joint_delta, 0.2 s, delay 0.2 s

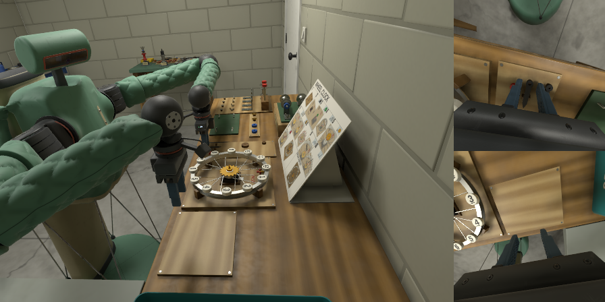R joints 111 76 -92 125 -76 101 -131, 572 -411 144, 0 0 -100, 1 -100 0, 45. L joints 99 42 -93 132 96 -88 -90, 545 79 27, 0 0 -100, -2 100 0, 30. Torso joints 509. Base. Camera 780 -947 559, -13 87 -48, 99 10 -8

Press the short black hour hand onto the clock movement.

L495499498500494502496470 B500500500
